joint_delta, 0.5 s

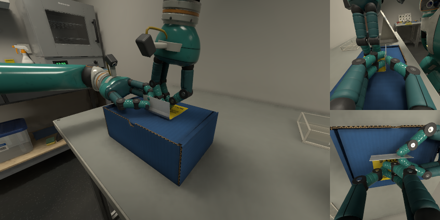R joints 111 -6 -76 61 96 -76 -14, 341 279 963, 0 17 -99, -22 96 16, 0, tips 0 -3 144, 12 3 146, -12 4 146. L joints -15 61 14 106 145 -72 -11, 304 312 963, 25 -96 -14, -96 -22 -16, 0, tips 0 8 145, 12 -6 147, -12 -4 146. Torso joints 478. Base. Head 51 24. Camera 165 72 1066, 57 71 -41, 78 -62 0

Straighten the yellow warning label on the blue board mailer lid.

R489487492489492510498500t500502500i500497499m500498499 L501500500499500500500500t500491496i500505498m500508496 B500500500
